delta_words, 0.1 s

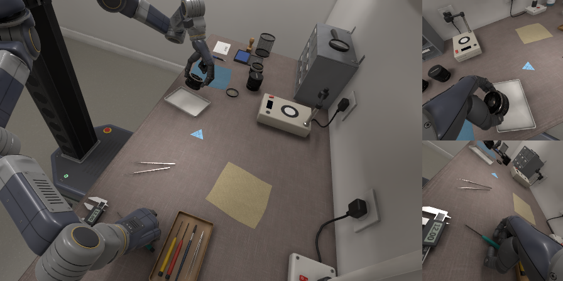R -85 596 184, -1 100 0, 63 1 78, 13, tips 18 27 106, 17 67 108, 7 43 74, -10 40 66, -21 39 59. L 19 509 741, -33 91 -26, -92 -24 30, 55, tips 16 -14 125, 24 -84 125, 6 -84 125, -10 -43 55, -22 -42 51. Camera 596, 12 75 65, 99 -16 0

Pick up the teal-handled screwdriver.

R down 6 away 1 tipaway 0t500501500i500500500m500500500r500500500l500500500 L up 1 tipaway 0 close 14t504459487i498522496m500522495r500500500l500500500
